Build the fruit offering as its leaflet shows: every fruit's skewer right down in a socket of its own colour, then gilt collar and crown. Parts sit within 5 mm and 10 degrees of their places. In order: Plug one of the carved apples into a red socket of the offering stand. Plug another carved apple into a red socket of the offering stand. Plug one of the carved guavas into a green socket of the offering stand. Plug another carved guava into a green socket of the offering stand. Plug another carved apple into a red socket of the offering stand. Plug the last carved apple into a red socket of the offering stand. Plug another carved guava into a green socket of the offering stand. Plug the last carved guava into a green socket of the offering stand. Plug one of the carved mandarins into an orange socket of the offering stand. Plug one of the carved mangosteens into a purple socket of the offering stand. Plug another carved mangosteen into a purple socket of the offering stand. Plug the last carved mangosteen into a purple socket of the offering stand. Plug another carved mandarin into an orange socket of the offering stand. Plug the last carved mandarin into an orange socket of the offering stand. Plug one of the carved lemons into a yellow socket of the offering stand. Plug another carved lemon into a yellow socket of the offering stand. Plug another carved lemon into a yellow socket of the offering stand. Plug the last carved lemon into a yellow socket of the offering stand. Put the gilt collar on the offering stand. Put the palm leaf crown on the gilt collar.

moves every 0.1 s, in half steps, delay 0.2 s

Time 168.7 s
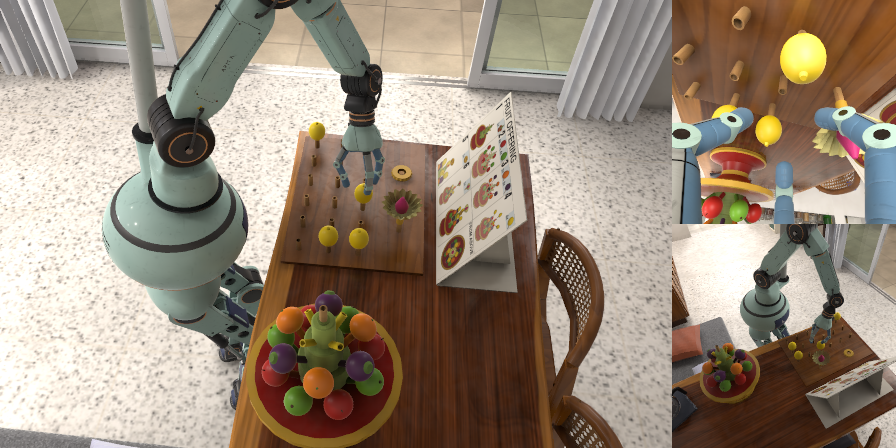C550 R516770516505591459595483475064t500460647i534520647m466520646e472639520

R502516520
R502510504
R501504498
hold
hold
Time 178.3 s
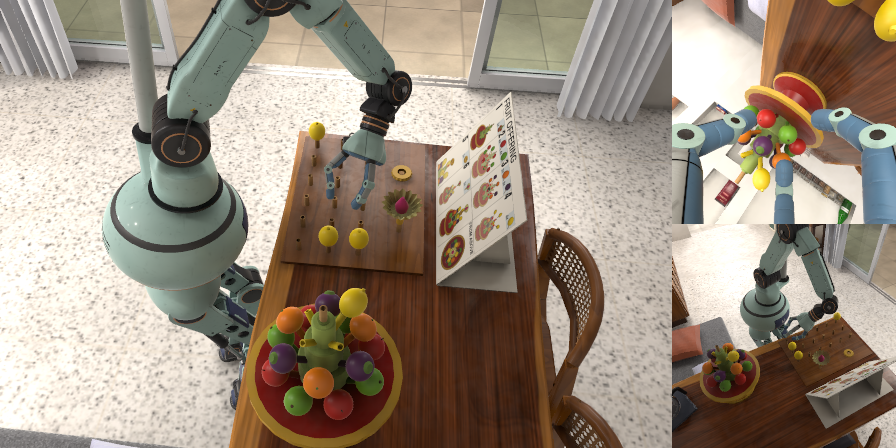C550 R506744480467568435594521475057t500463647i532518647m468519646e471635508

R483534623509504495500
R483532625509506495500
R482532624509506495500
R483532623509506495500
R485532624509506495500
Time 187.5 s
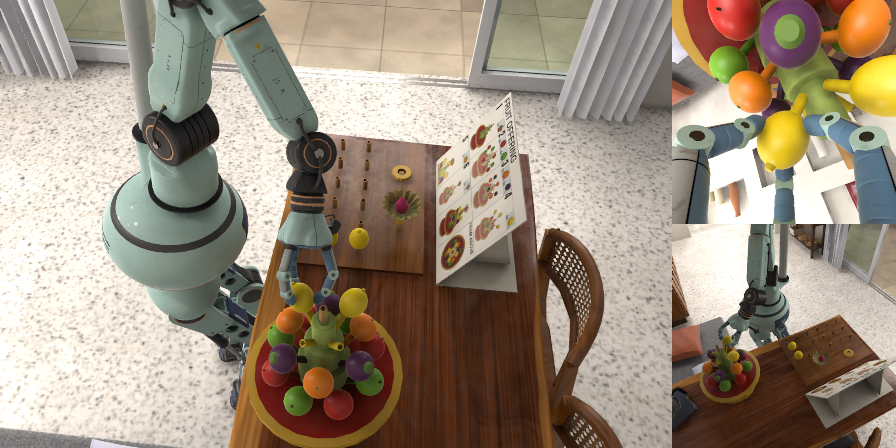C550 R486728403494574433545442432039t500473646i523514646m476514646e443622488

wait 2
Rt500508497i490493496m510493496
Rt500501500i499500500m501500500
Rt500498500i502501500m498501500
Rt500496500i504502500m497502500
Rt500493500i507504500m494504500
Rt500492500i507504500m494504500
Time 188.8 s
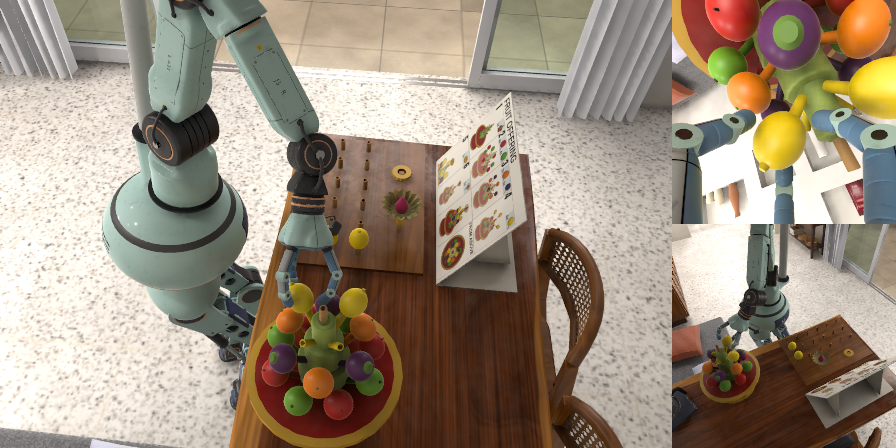C550 R487729403494574433545442432058t500463646i531519646m468518646e443622488

R505474538
R511484553500498503500
R520502573502494507500
R531520592502488510500
R540536607506484512500
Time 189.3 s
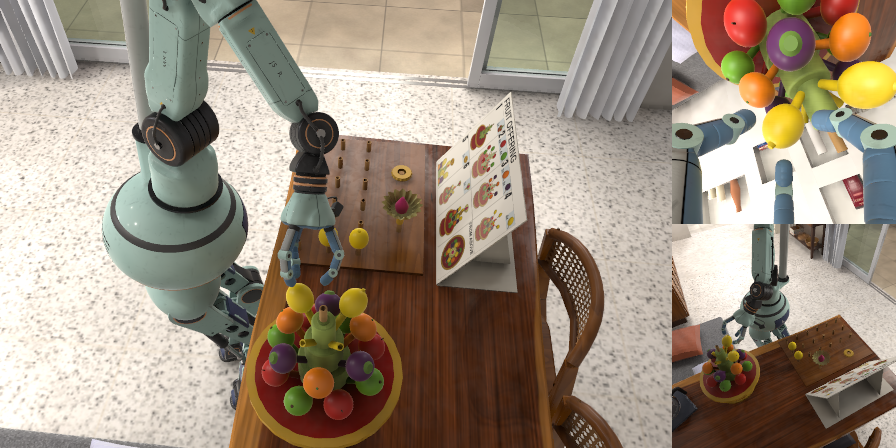C550 R488723414494573432547442433058t500463646i531519646m468518646e437620494

R541548611504484514500
R541556611504484514500
R538564608506484515500
R531572608506482515500
R522576606506482512500
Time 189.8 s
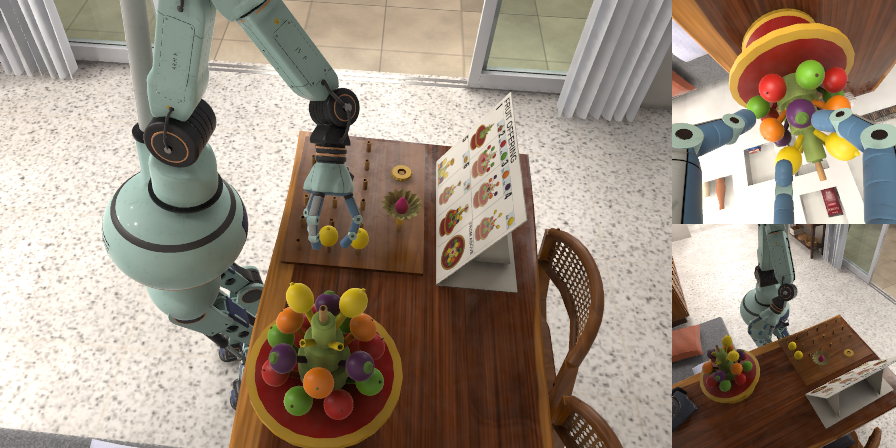C550 R498735443495574433562450440058t500463646i531519646m468518646e447623496

R514578604506484512500
R504580603506486512500
R495580604506484512500
R488578604507484511500
R484576603505486509500
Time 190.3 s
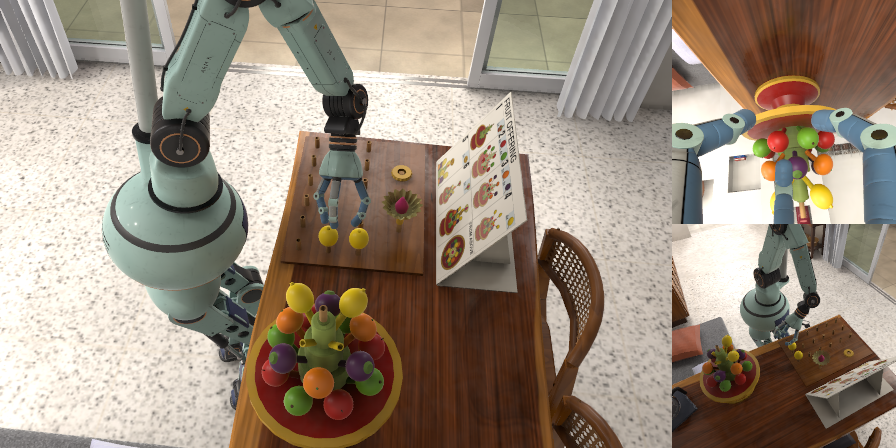C550 R501755471495575434576460449058t500463646i532519646m468518646e466632506

R483568591504490508500
R482556573504492508500
R488540544
R493524515
R497512500
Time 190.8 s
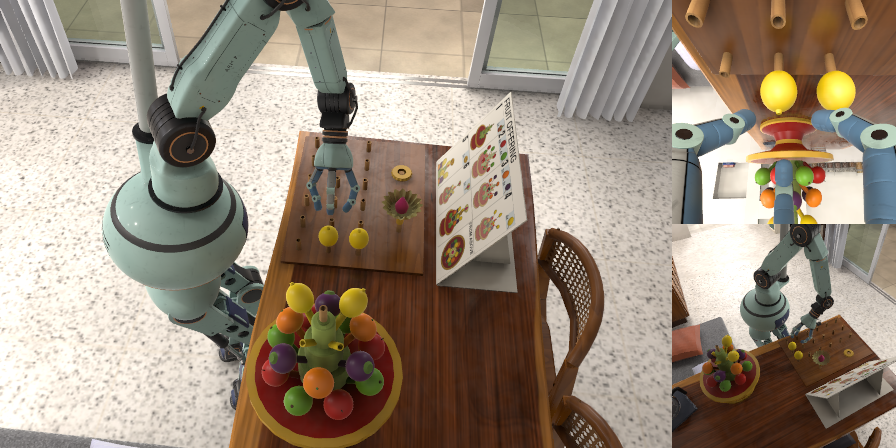C550 R497772494496576435584468457058t500463646i532519646m468518646e475642522

hold
hold
hold
R499512492
R499522482500498500500
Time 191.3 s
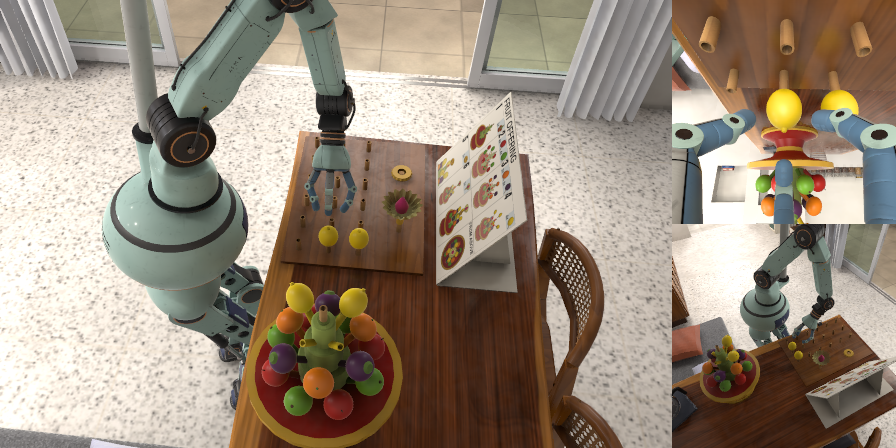C550 R496774495496577436584468457058t500463646i532519646m468518646e476643522

R499532473
R497536469
R497536469
R499532473
R499524479
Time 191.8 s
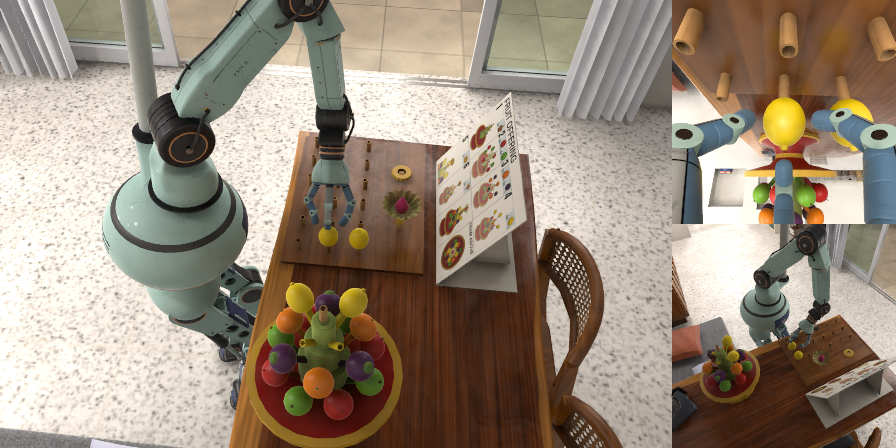C550 R496782488496577436585468457058t500463646i532519646m468518646e483649521

R499518486
hold
hold
hold
Rt500511500i491494500m510495500
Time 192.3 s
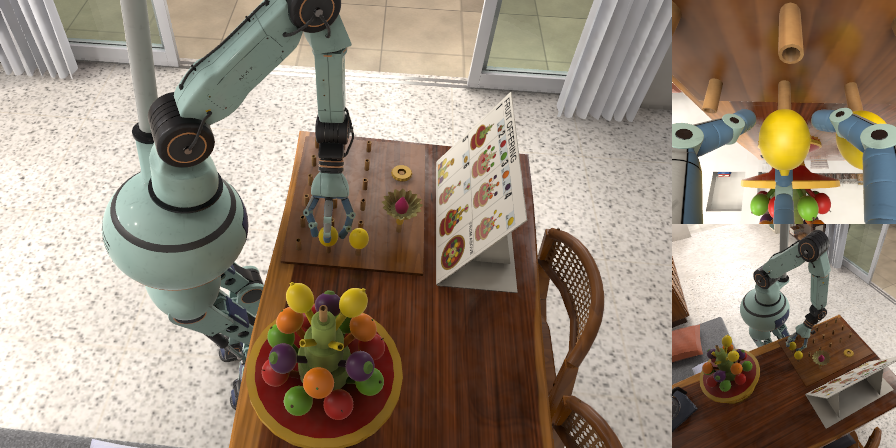C550 R495786485496577436585468457058t500463646i532519646m468518646e487652520

Rt500504499i495497499m505497499
Rt500503500i497498500m502499500
Rt500505500i496498500
Rt500504501i501501501m498501501
Rt500504500
Rt500504498i494496497m506496498
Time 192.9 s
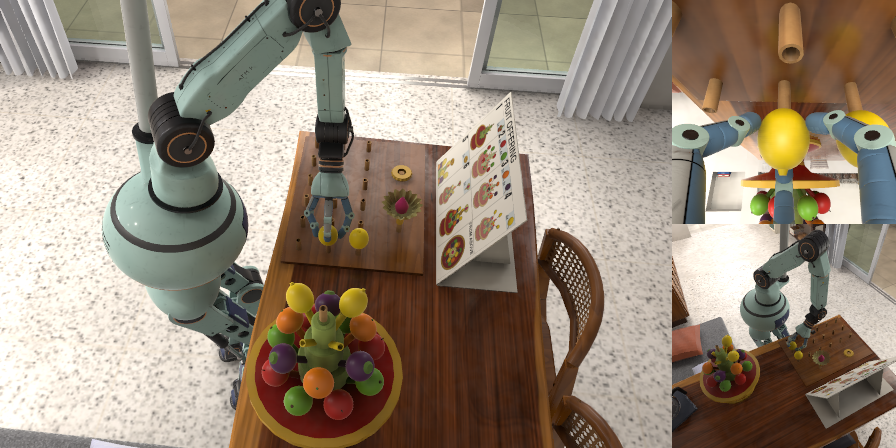C550 R496786485496577436585468457045t500470647i526515646m472516646e487652520

Rt500510496i485491494m515491495
Rt500516493i477486489m522487490
Ri479488490
R501492498i479489491m519490492
R501478498
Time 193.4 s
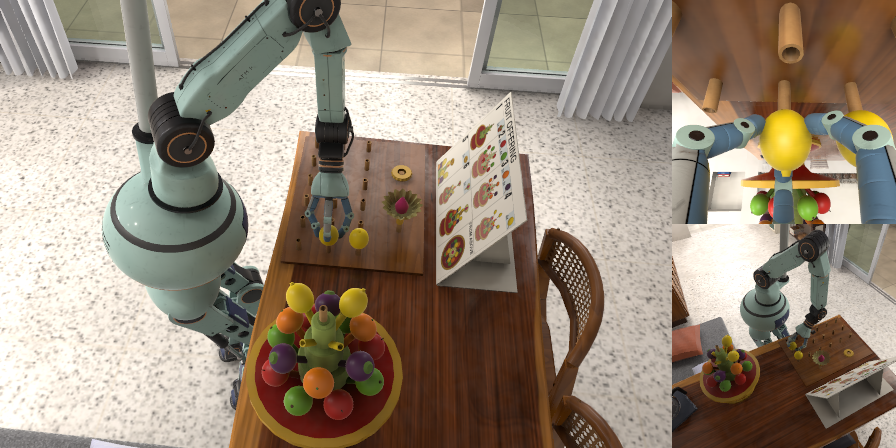C550 R496786485496577436585468457041t500473646i525514646m474514646e487652520

R498462499
R500446500
R503444490502500501500
R510456472503498503500
R525464450508496506500
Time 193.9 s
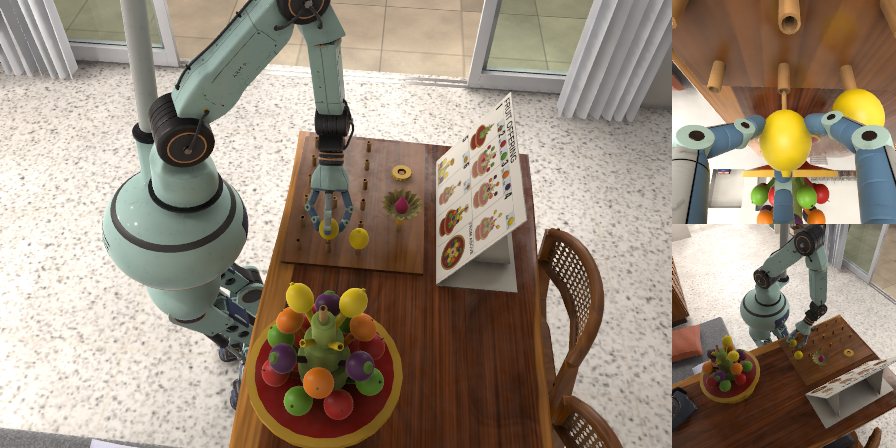C550 R496777485497577436585468457040t500473646i525514646m474514645e478643516

R541460427511494509500
R550452409515492510500
R555448403517490511500
R561446403517488511500
R564448405515488510500i480488491
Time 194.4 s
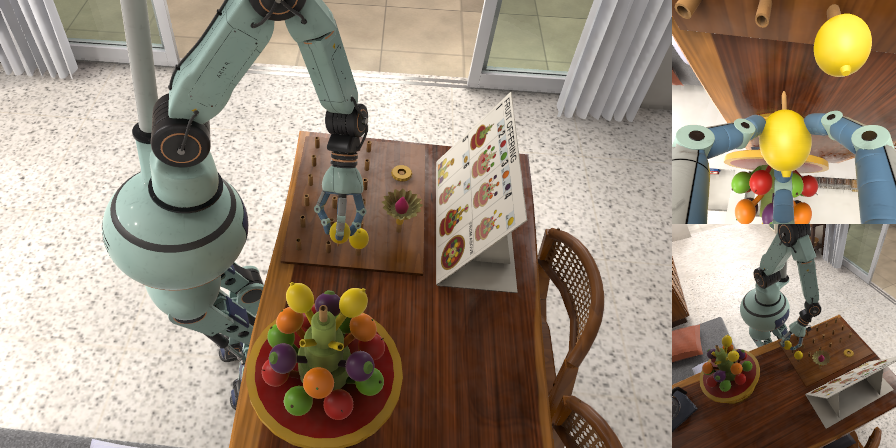C550 R506766467494583445589479459040t500473646i525514646m474514645e471634499

R564448405515488510500
R562446404517488508500
R558446403517488508500
R555446400517486508500
R548446397517486508500
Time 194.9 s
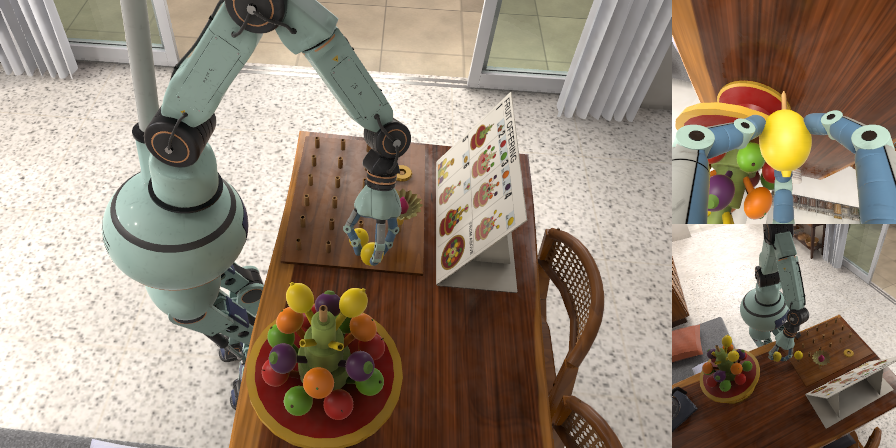C550 R523751442491591459594494466040t500473646i525514646m474514645e470633485

R540444393517486508500
R527444393518486507500
R513446389519484508500
R497446387521484506500
R480450388521486506500
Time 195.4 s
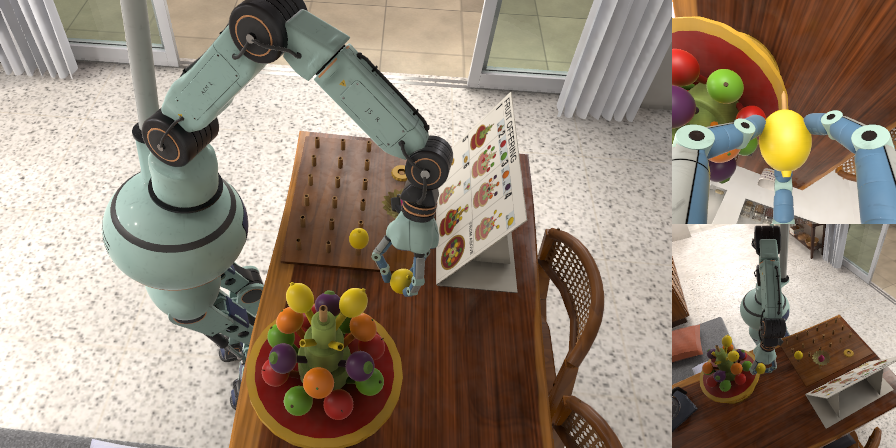C550 R534736414488596474597506478040t500473646i525514646m474514645e474640469

R463454390519486505500
R449460394519484505500
R437464403519486505500
R430472412517488504500
R436480430513490503500
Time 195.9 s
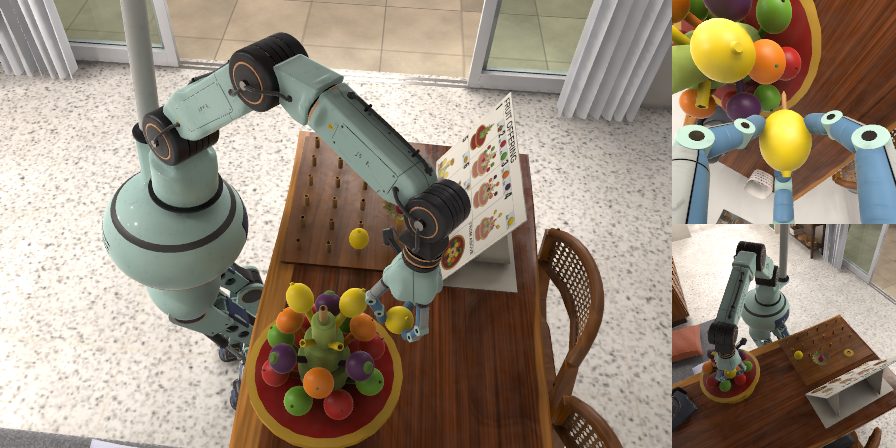C550 R526724384485599492599514494040t500473646i525514646m475514645e473650449

R451490455506494502500
R469498478503498503500
R484504495
R494506501
hold
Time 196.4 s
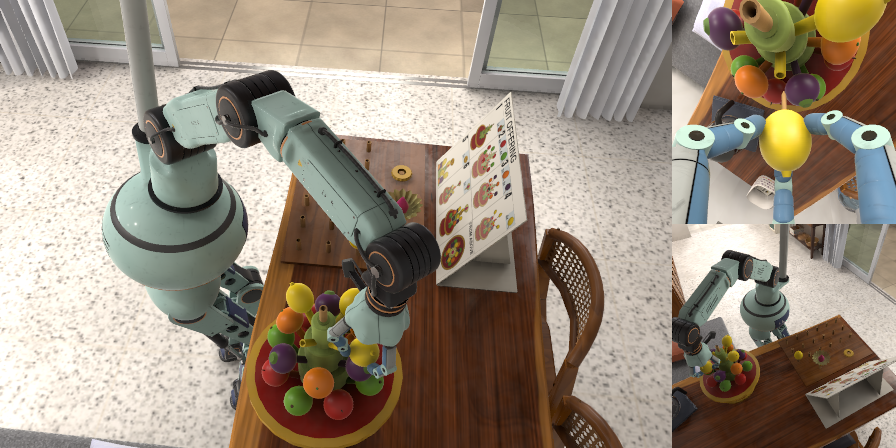C550 R512720371484599500599516502040t500473646i525514646m475514645e470654440

hold
hold
R497504503504502501500
R495508503507502501500
R495510503509504502500
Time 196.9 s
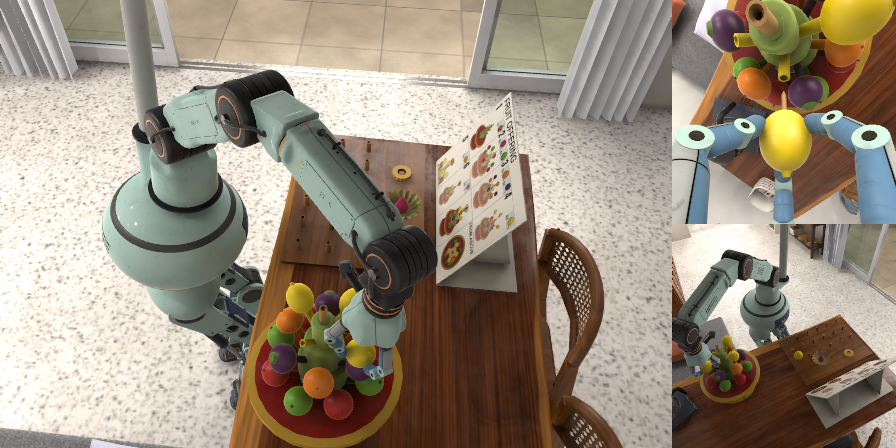C550 R512721371484599500599516501040t500473646i525514646m475514645e470654440

R493510505509504502500
R492514509506502502500i480487491
R489518514
R487520516
R487520516
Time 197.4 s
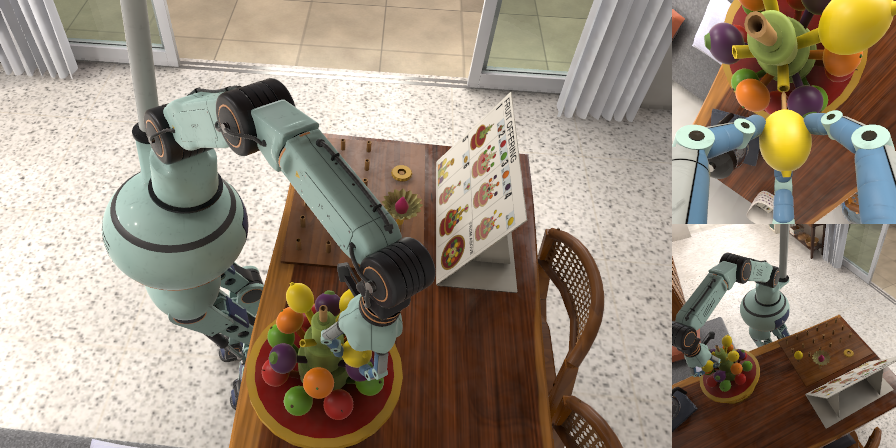C550 R510724373482598507598518500040t500473646i525514646m475514645e469655439

R490514512
R494510508
R496506505
R497504503
R497502503
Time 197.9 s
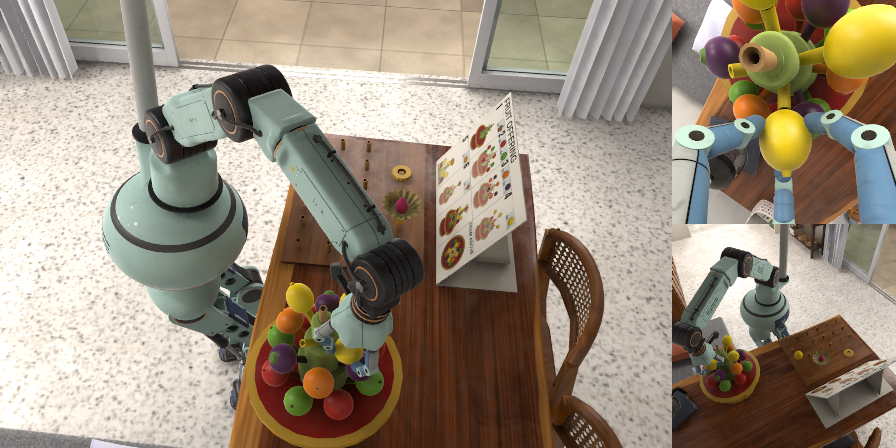C550 R507728377482598507598518500040t500473646i525513646m475514645e468651442

R499502502
hold
hold
Rt500511496i485490494m514492495
Rt500504499i495497499m505497499
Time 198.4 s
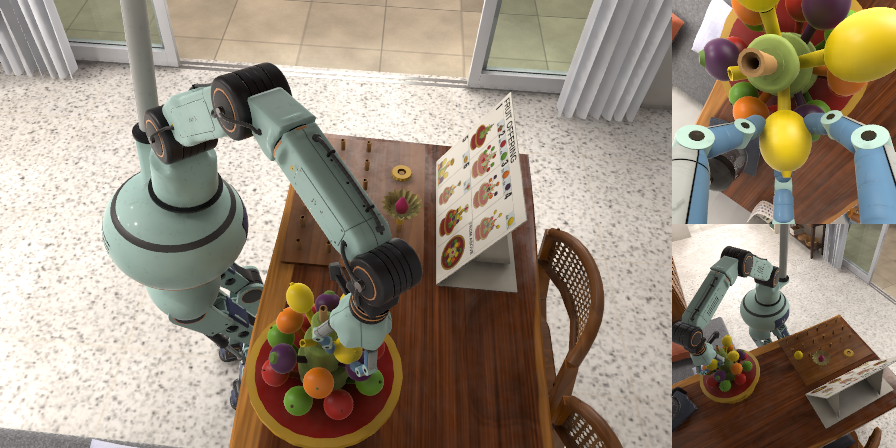C550 R507729377482598507598518500041t500473646i525514646m474514646e468651442

Rt500499500i501500500m499501500
Rt500497500i503501500m498502500
Rt500495500i504502500m496503500
Rt500492500i506504500m495504500
Ri504503500m495503500
Rm497502500
R500498500m500500501
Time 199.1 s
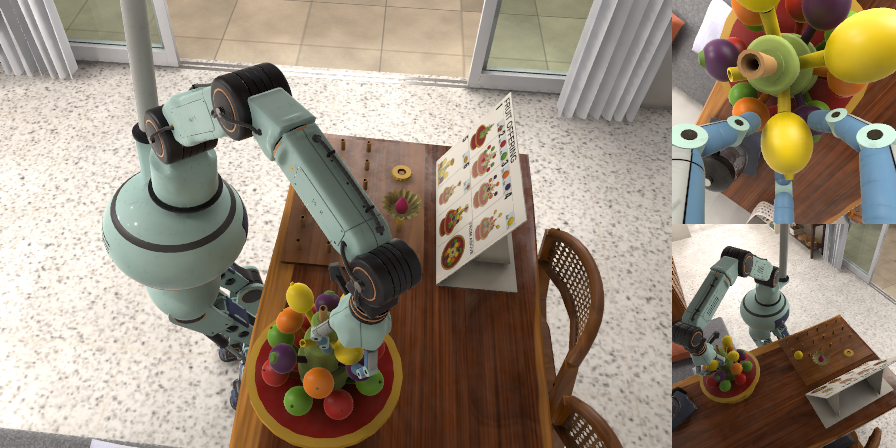C550 R507729377482598507598518500055t500465646i531517646m469518646e468651442

R503484500t500499501
R507468498
R512460502
R516458513498500499500
R525458539493500497500
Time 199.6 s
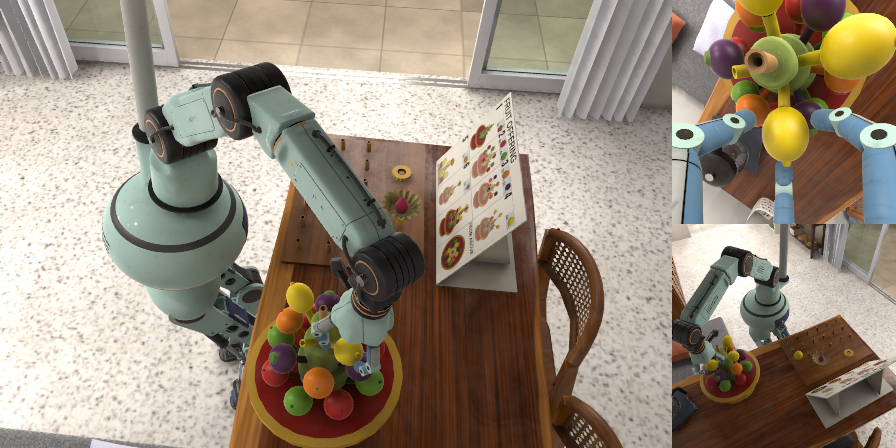C550 R508723377482598507598518500057t500463647i532518646m468518647e468651442

R537462569488500496500
R544472598484500495500
R546488615481500495500
R537508623481500495500
R527528625484500495500
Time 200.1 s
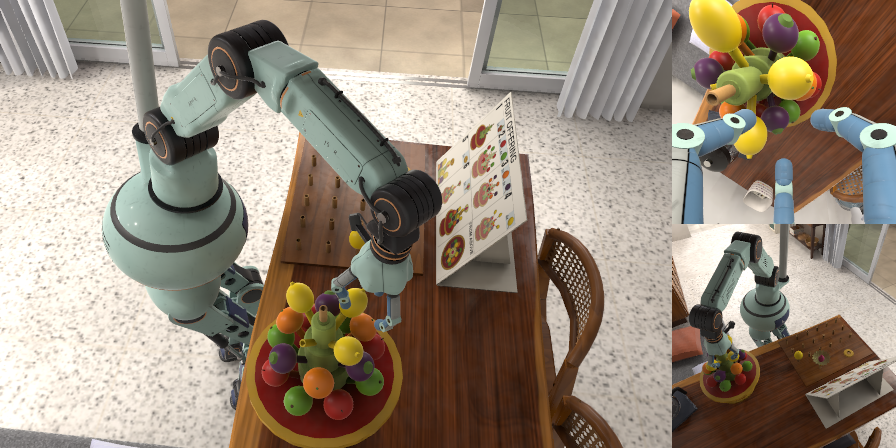C550 R518715397486599494599514498057t500463647i532518646m468518647e466638461

R517544622485500493500
R510554618487500494500
R502562615488502496500
R499570612491500495500
R496574610491500495500
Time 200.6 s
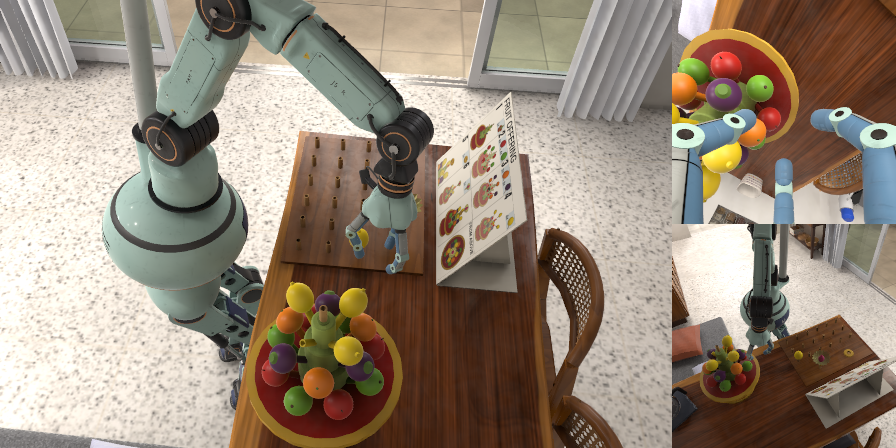C550 R522728430491597480600509496057t500463647i532518646m468518647e460629481

R493574607491500495500
R491576606491500495500
R490578605493500497500
R488580604493500497500
R485582604491500495500
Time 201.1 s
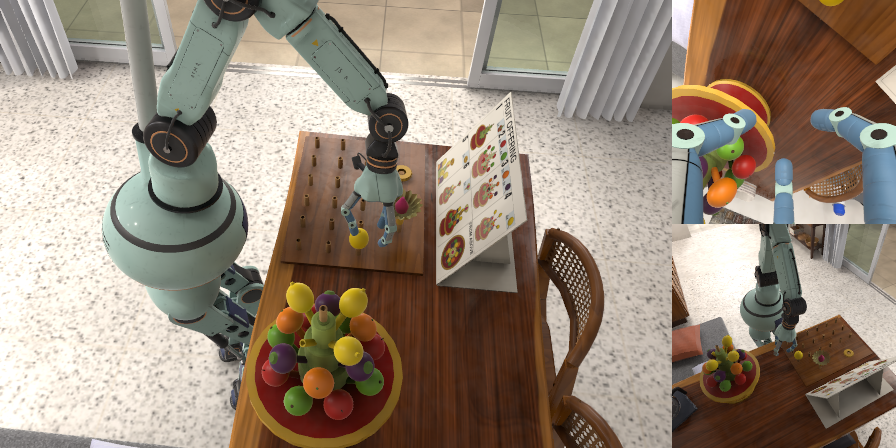C550 R520748459494595470600504495057t500463647i532518646m468518647e461628492

R485582604491500495500
R485578598493500497500
R487566580494502498500
R492554558
R495534529
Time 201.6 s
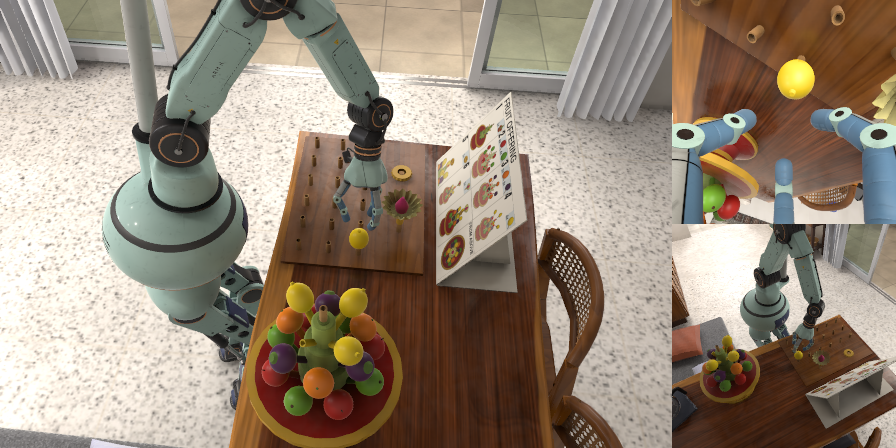C550 R515769485497592462600501495057t500463647i532518646m468518647e473636504

R497518507501500498500
R498508499
hold
hold
R501514493
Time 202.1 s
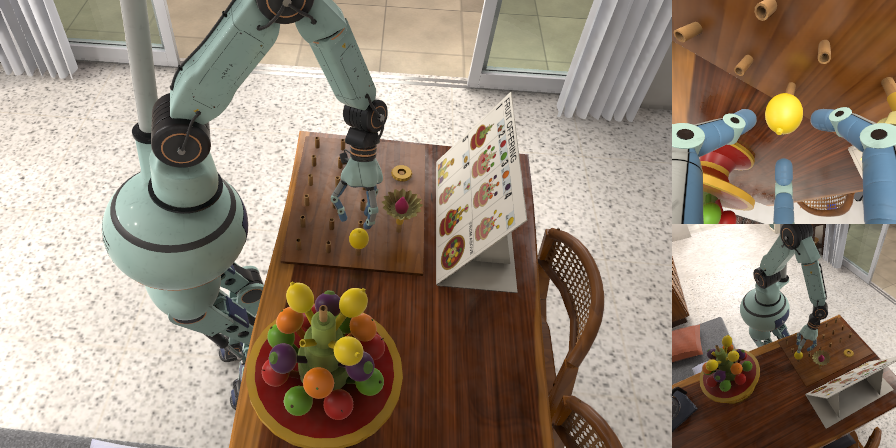C550 R514774488498592462600500495057t500463647i532518646m468518647e476639506

R500532484
R499544482
R499548482
R500540484
R499528489
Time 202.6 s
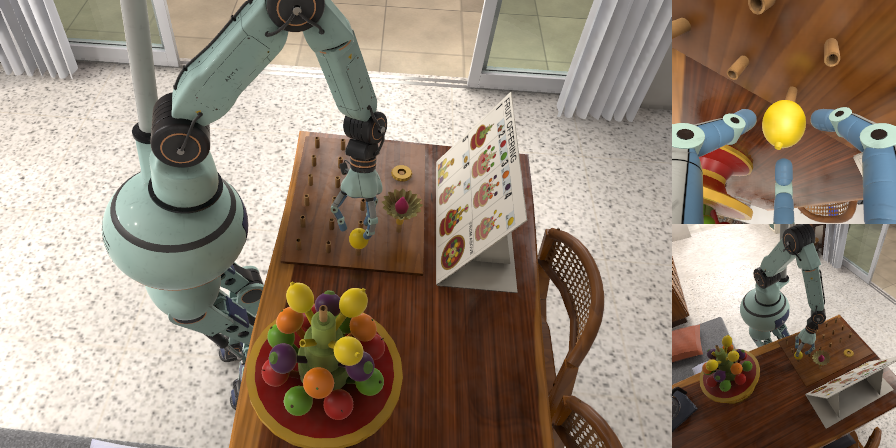C550 R514783485497592462600500494057t500463647i532518646m468518647e483644505

R498514493
hold
hold
hold
Rt500511500i491495501m505497500
hold
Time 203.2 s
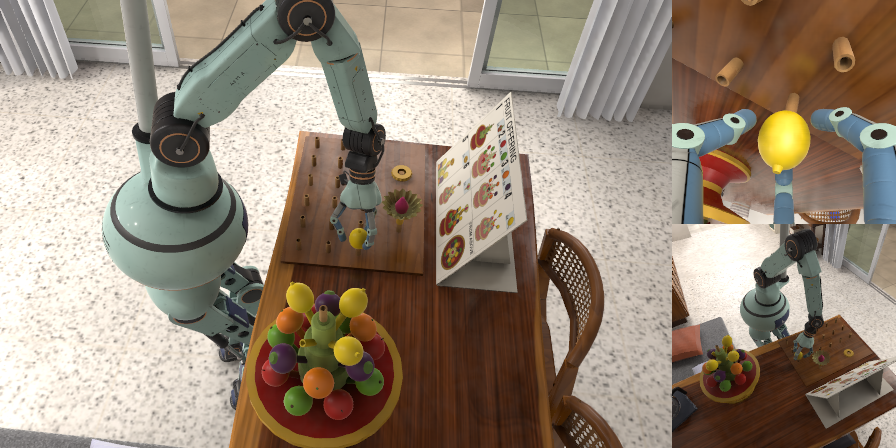C550 R514786483498592462600500495057t500463647i532518646m468518647e486647505

Rt500506500i495497500m505497500
Rt500501500i496498500m505497500
Rt500502499i497499499m502499499
Rt500510497i489494496m509495497
Rt500515494i483490492m515492493
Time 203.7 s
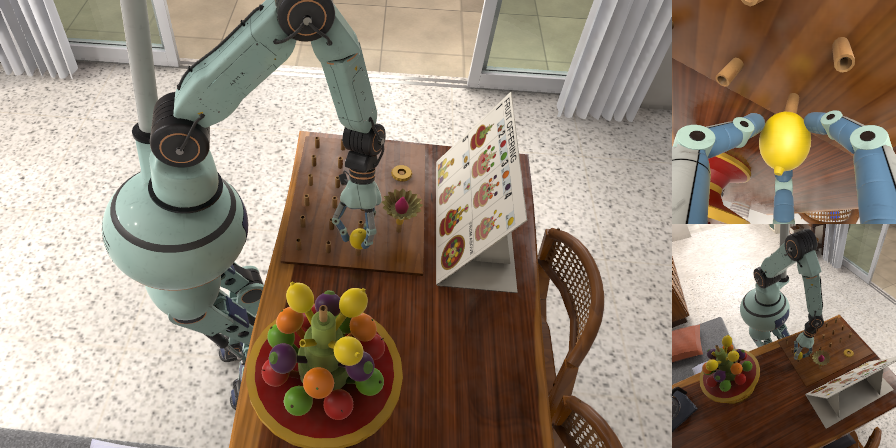C550 R514786483498592462600500494043t500471647i525514647m473515647e486647505

Rt500515494i481489491m517491492
R502490501t500513495i483490492m516492493
R503474500t500514495i482489492m516491494
R501456498t500515494i480488490m518490492
R500440497t500517493i477487489m520489491
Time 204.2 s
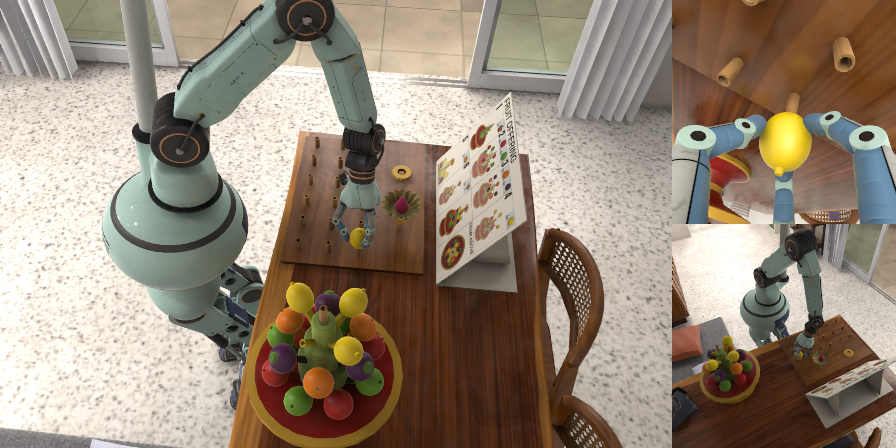C550 R514785483497592462600500494040t500473646i524514647m475514646e484645505

R497428485501498498500t500518492i476486488m521488490
R490426458503498497500i477486488
R483422435504498495500t500518493
R479416418505496494500
R473410409506496489500
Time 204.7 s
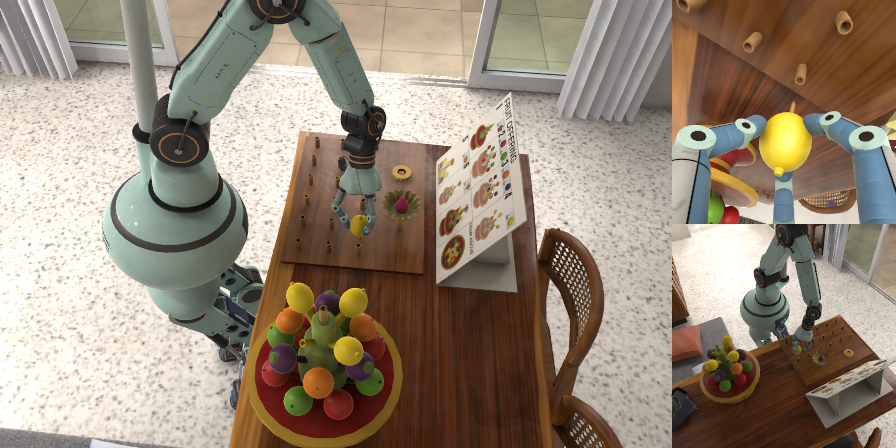C550 R513768477500593463600498496039t500474646i524514647m475514646e468632499

R472410405507496488500
R472412405507496488500
R472412405506496489500
R470412404506494489500
R467416404507494488500
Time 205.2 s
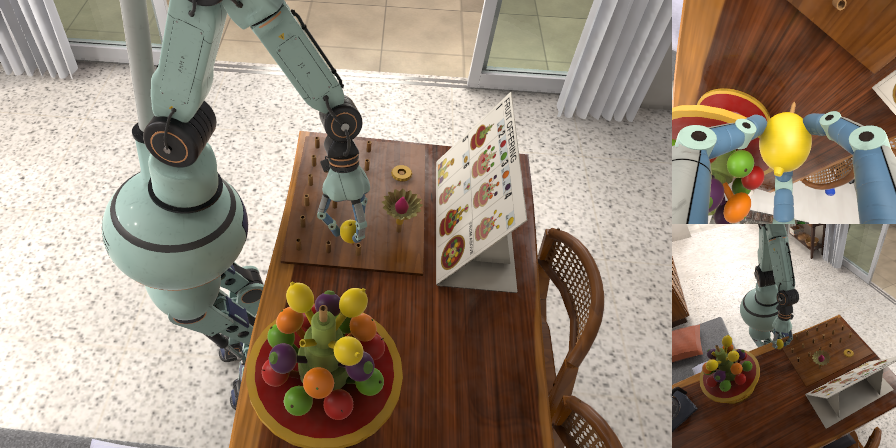C550 R507744452512595471599488499039t500474646i524514647m475514646e441621494

R467418401507494488500
R464420399507494488500
R464424399509494486500
R459428395508494483500
R454436391509492482500
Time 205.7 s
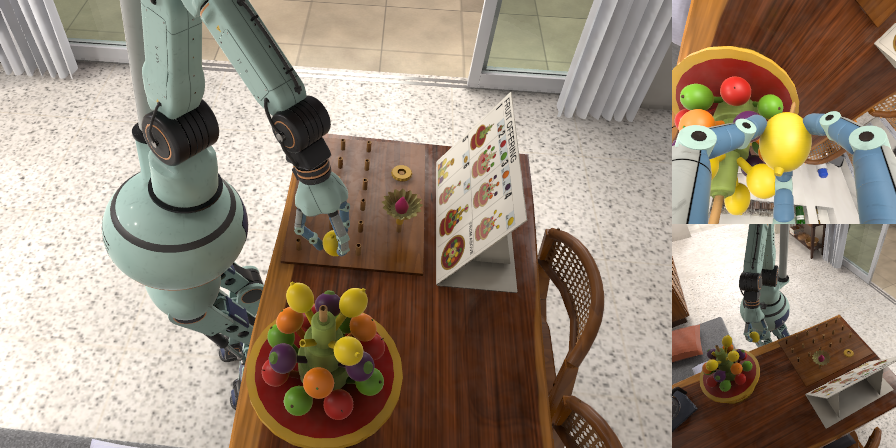C550 R498721426525595480597475503039t500474646i524514647m475514646e432620495

R451446388511492480500
R447468385513492477500
R444494382514490473500
R445522383514488470500
R452550394514488470500
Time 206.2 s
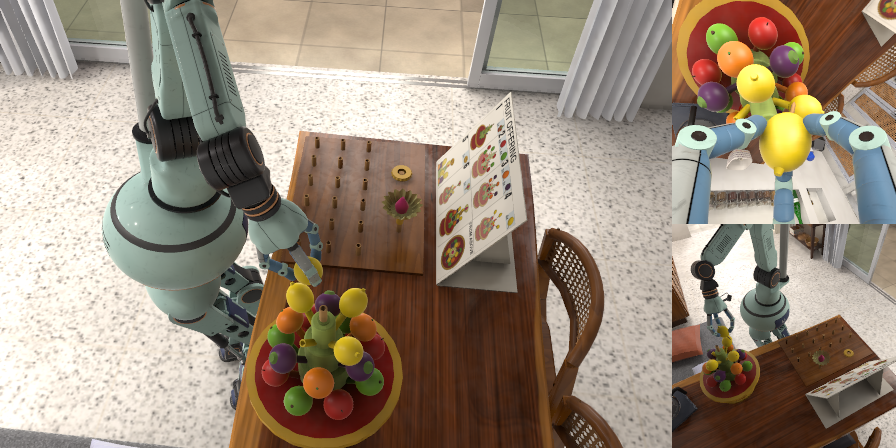C550 R486707396544589493590456505039t500474646i524514647m475514646e436622475

R463562419512492476500
R479556447508496483500
R493538474502498491500t500515494i481486490m518491492
R502522494t500513495i483488492m516493494
R505510504i484488493m515493495
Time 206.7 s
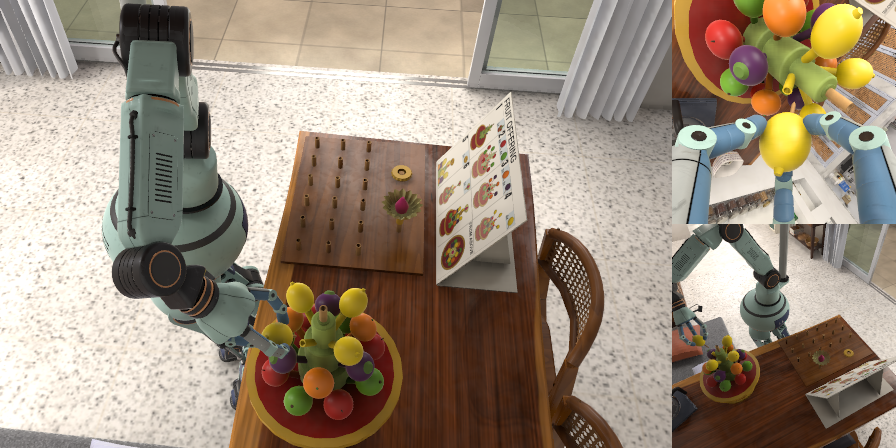C550 R477719374562578507578437506039t500474646i524514647m475514646e434632447

Ri482488492m516492494
Rt500513495i483489492m515493494
hold
hold
R503508505501500498500
R508518509
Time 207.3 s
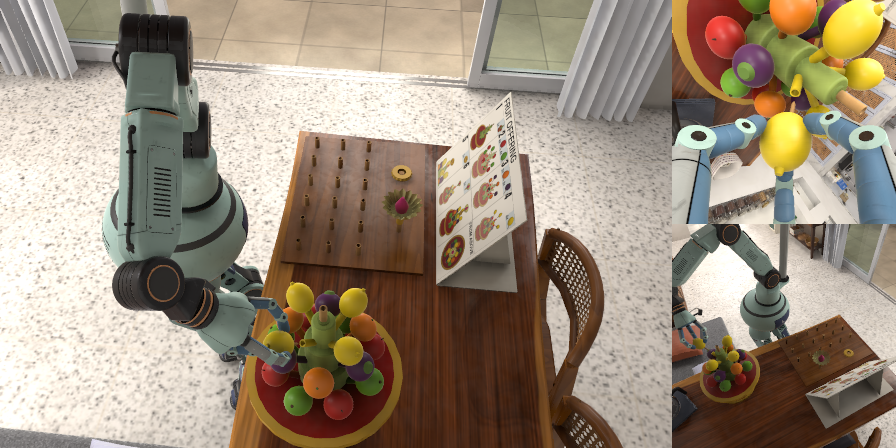C550 R478721374563578506577437506040t500474646i525514647m475515646e434632447

R513522513
R514520514
R516518513
R514518511
R511516509m514492494
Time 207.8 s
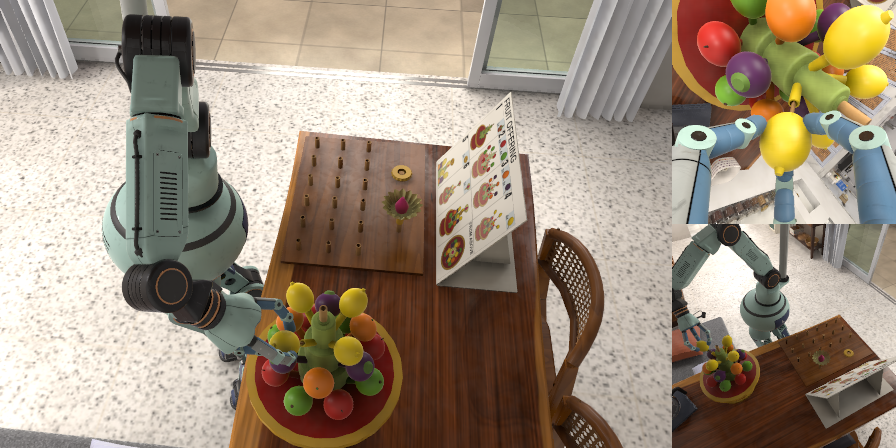C550 R480725377563577507577436506040t500474646i525514647m475515646e436633447

R508510506
R506506505
R505504504
hold
hold
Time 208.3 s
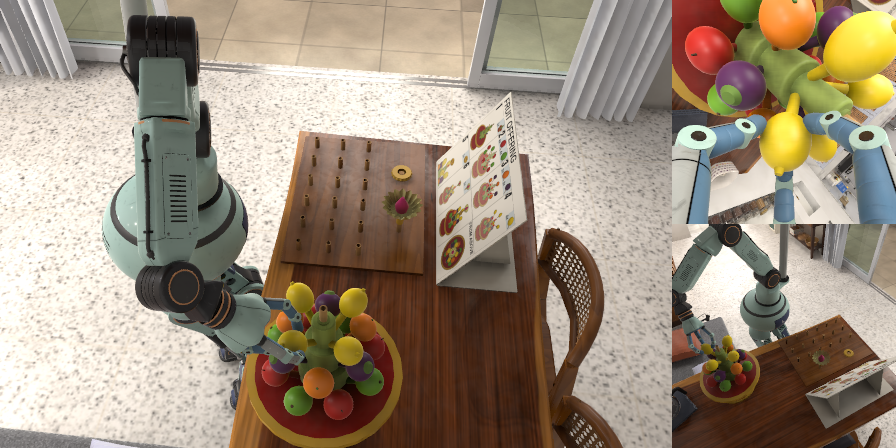C550 R483729379563577507577436506040t500474646i525514647m475515646e437633448

Rt500506498i491494497m507496498
Rt500499500i500499500m501500500
Rt500498500i502501500m498501500
Rt500496500i504502500m497502500
Rt500492500i507504500m493504500
Rt500491500m493504500
Rt500495500i504503500m497502500
hold
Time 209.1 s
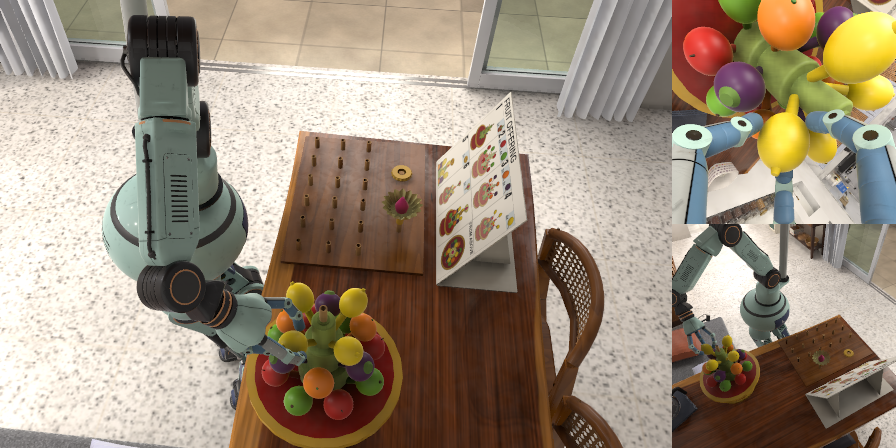C550 R483729379563577507577436506052t500467647i530517647m470517646e437633448

R496494499
R486482499
R483480499
R490490500
hold
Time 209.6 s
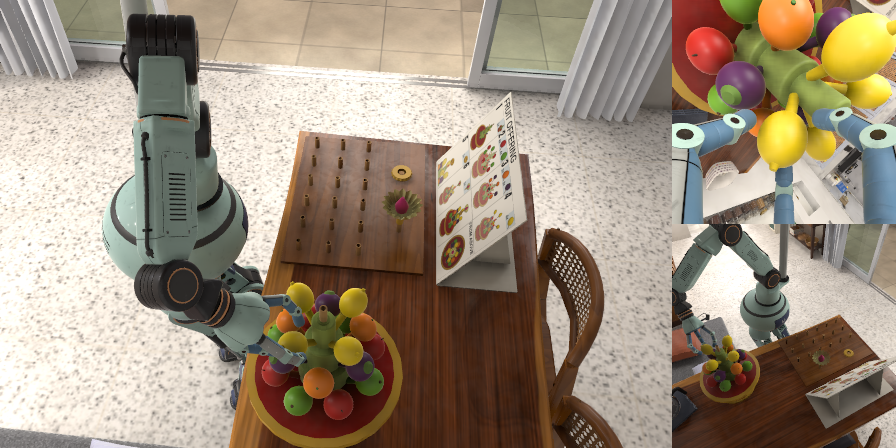C550 R481726379563577507577436506058t500463647i532519647m468519646e436632449

hold
R502486517502500501500t500497500i502501499m498501500
R503470541502502504500
R509452569500502510500i502501500
R518440592499502514500
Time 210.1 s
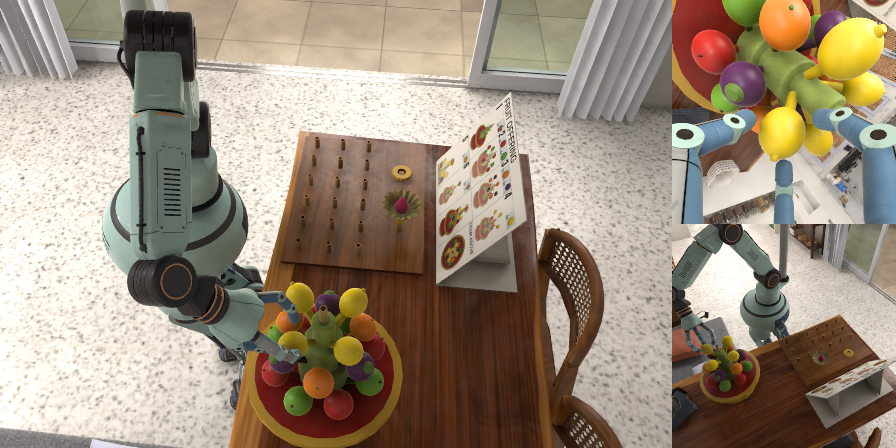C550 R481724381563577507577437505060t500462647i533519647m467519646e436629453

R531440605501502518500
R541454611502502520500
R556472612502502520500
R564490611502502520500
R570508611501502518500
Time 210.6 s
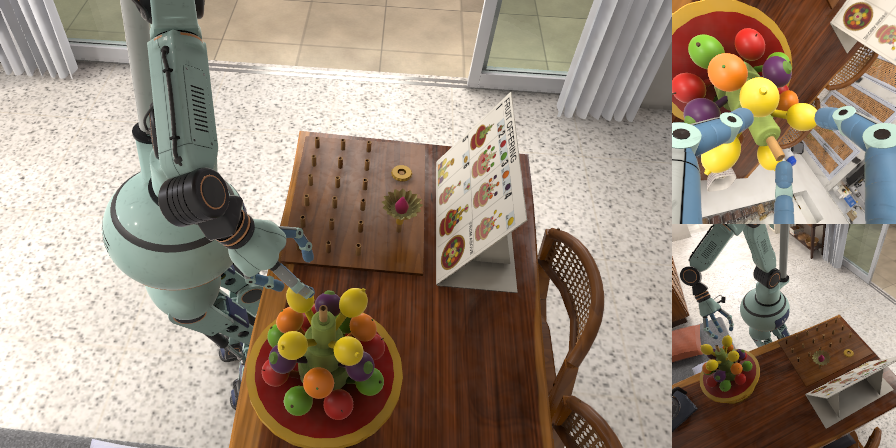C550 R488711407551586505586449503063t500460647i535520647m466520646e435621484

R571522606500502516500
R571534604501502514500
R570542601501502514500
R567548598503502513500
R566554600501502511500
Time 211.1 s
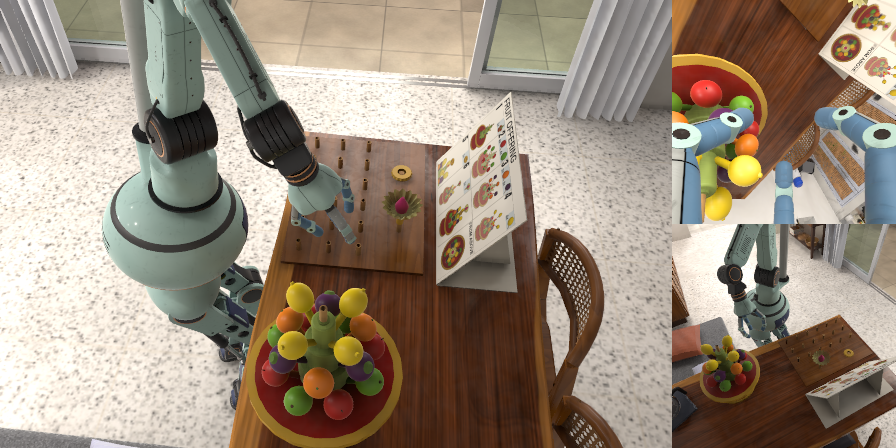C550 R506716437536593503593464501063t500460647i535520647m466520646e433620495

R563558600500502510500
R559562602501502511500
R556564602502500510500
R553564602501500508500
R551564606501502508500
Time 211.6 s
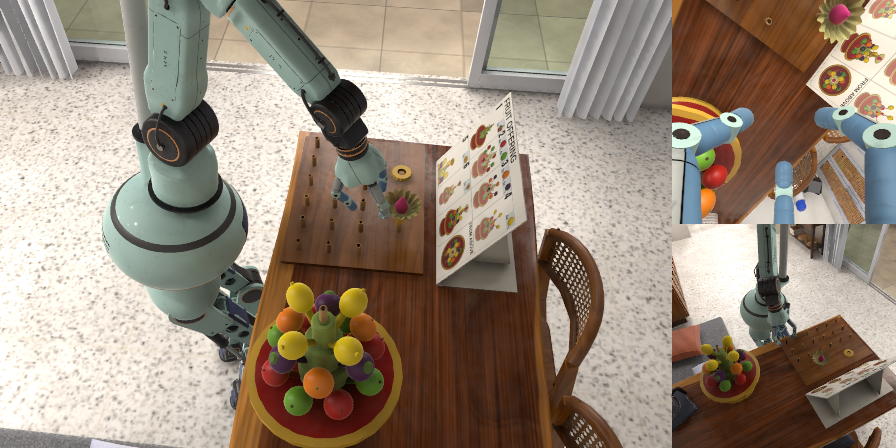C550 R522731464525597502597475499063t500460647i535520647m466520646e442621493

R548566606502502510500
R544566605502502510500
R542568606501502508500
R538566608501502508500
R536566609501502508500
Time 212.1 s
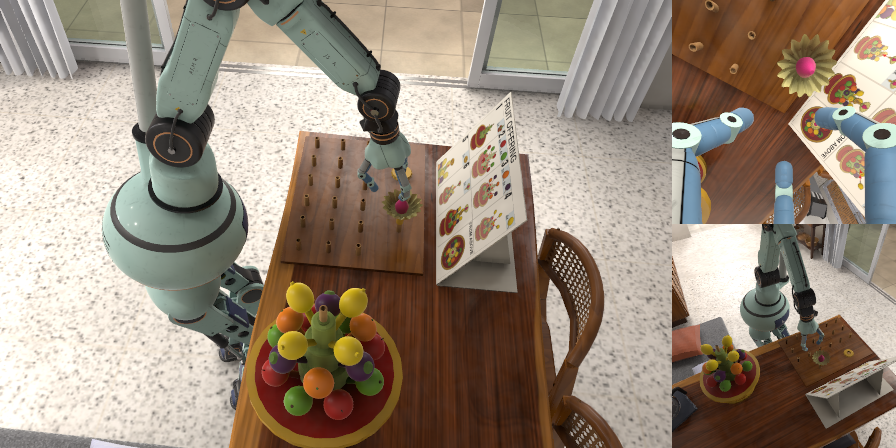C550 R534748493516599501599484498063t500460647i535520647m466520646e462629497

R531566608500502510500
R529568611501500511500
R525568613502500510500
R520568612501502508500
R519568610501502506500
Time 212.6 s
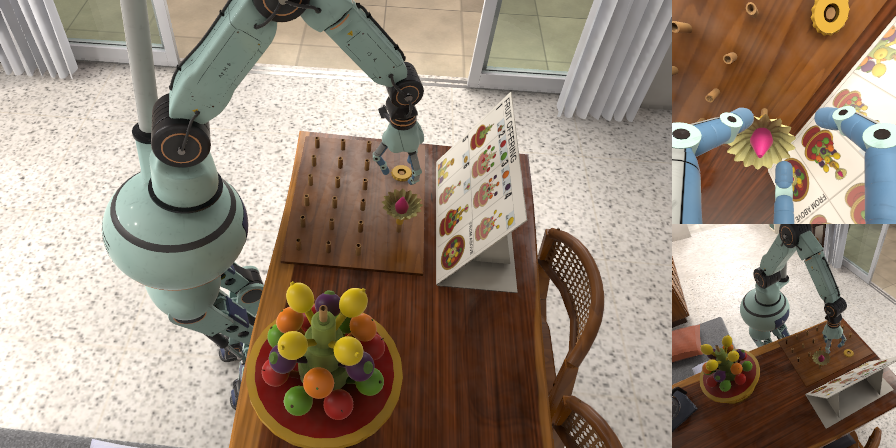C550 R542766522506600500600494496063t500460647i535520647m466520646e480642510

R515570605501502506500
R509566584501502506500
R503558559502500504500
R500542531
R501524508
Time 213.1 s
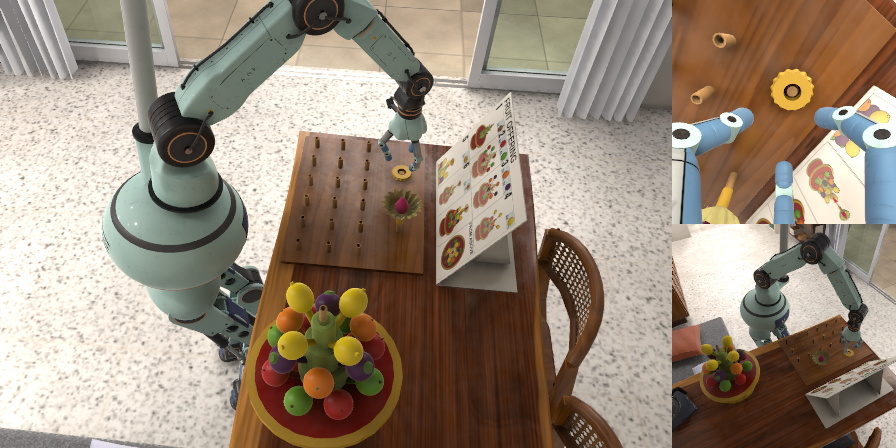C550 R545783549500600499600500495063t500460647i535520647m466520646e490659525

R500510500
hold
hold
hold
R501516498
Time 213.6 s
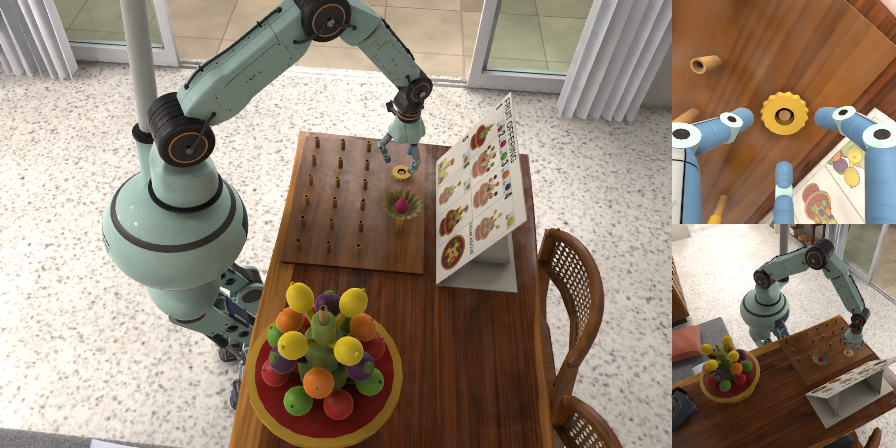C550 R545788551500600500600500495063t500460647i535520647m466520646e492661526

R501532498
R500540500
R500540500
R500536500
R500526500
